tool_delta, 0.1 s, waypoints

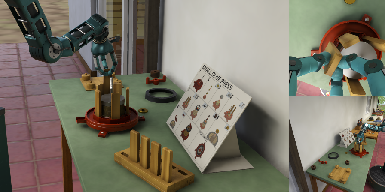R -141 521 1673, 20 97 9, 26 4 -96, 5, tips 0 -19 152, 6 4 149, -6 3 149. Base. Camera 723, 1 35 94, 100 -3 0

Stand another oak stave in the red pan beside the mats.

R495505517497504494510t500536473i488478486m514477484 B500500500
